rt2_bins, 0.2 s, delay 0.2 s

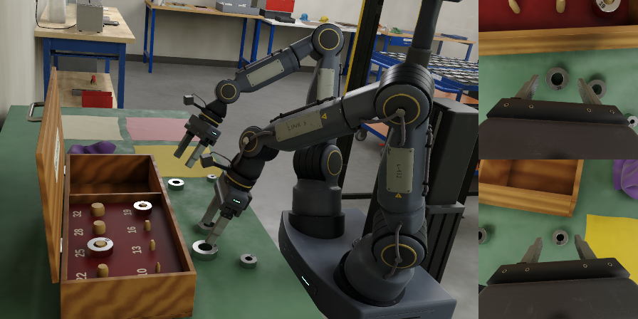R 423 -308 91, 50 14 -85, 25 -97 -1, 65. L 431 39 67, 38 -5 -92, -14 -99 0, 79. Base. Camera 715 956 616, -32 -88 -37, -95 29 12

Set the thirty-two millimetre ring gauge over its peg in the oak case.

0 128 128 128 128 128 128 105 128 128 128 128 128 128 73 128 128 128
